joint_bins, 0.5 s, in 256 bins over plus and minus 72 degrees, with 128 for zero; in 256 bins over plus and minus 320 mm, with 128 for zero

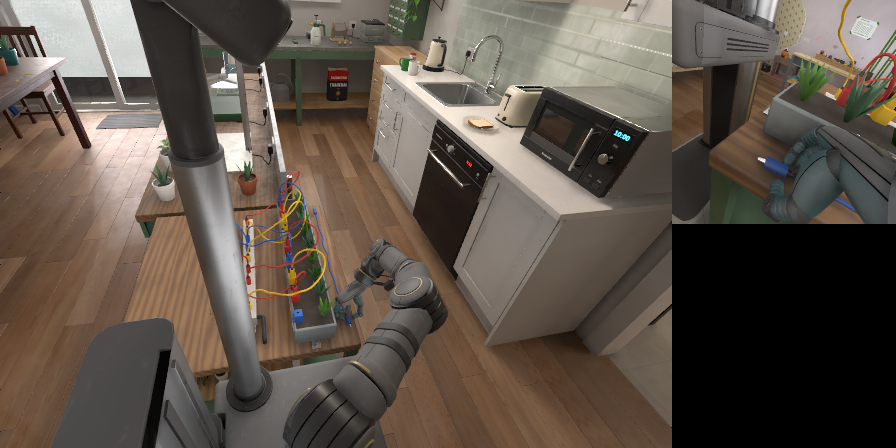R joints -33 82 52 63 -26 88 -95, 204 358 799, -2 -41 -91, -100 3 1, 10, tips 14 23 91, 14 55 92, 5 36 62. Torso joints 562. Base. Camera -1 -165 1595, 21 75 -63, 97 -23 6

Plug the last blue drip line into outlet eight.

128 128 128 128 128 128 128 4 128 129 128 129 126 128 128 128 128 128 128 128 128
